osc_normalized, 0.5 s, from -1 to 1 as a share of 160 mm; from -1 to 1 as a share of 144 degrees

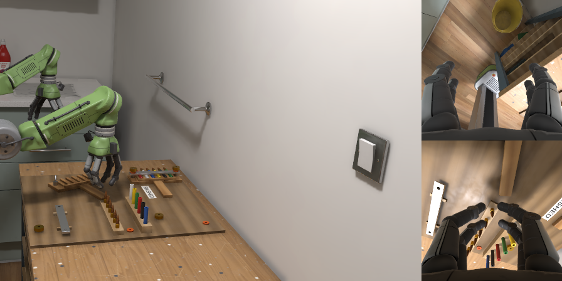R 533 -161 88, 0 0 -100, 87 50 0, 20, tips 18 -18 147, 18 18 147, -18 20 147, -18 -20 147. L 422 440 125, 0 0 -100, 68 -73 0, 126, tips 18 74 147, 18 -74 147, -18 -74 147, -18 74 147. Base. Camera 226 -1740 701, 37 89 -27, 93 -36 9

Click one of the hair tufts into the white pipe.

[0.004, 0.009, -0.202, 0.000, 0.000, 0.000, 0.68, 0.000, 0.000, 0.000, 0.000, 0.000, 0.000, 0.000, 0.000, 0.000, 0.000, 0.000, 0.000, 0.000, 0.000, 0.000, 0.000, 0.000, 0.000, -1.00, 0.000, 0.000, 0.000, 0.000, 0.000, 0.000, 0.000, 0.000, 0.000, 0.000, 0.000, 0.000, 0.000, 0.000, 0.000]
